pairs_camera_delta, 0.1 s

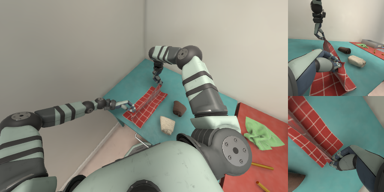R 125 -92 737, 54 77 34, -53 0 85, 0, tips 14 35 105, 19 43 106, 3 41 105, -11 38 103. L -73 100 617, 70 71 12, -64 69 -35, 0, tips 15 -43 104, 17 -55 105, 3 -43 107, -10 -43 102. Base. Head -20 58. Camera 1490, 0 -53 -85

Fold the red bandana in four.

R: position x=-11 y=-3 z=+10 rotation rx=-0.7 ry=+0.8 rz=-1.1 thumb thumb_x=+1 thumb_y=+18 thumb_z=-8 index index_x=-3 index_y=-13 index_z=-6 middle middle_x=+1 middle_y=-5 middle_z=-2 ring ring_x=+0 ring_y=+1 ring_z=+0 | L: position x=-9 y=-3 z=+9 rotation rx=-1.1 ry=+1.3 rz=-0.8 grip=+1 thumb thumb_x=-1 thumb_y=-12 thumb_z=-7 index index_x=+0 index_y=+7 index_z=-2 middle middle_x=+1 middle_y=+8 middle_z=-4 ring ring_x=+0 ring_y=+0 ring_z=+0 | base forward=+0 left=+0 turn_left=+0.0 | head pan=-0.1 tilt=+0.0
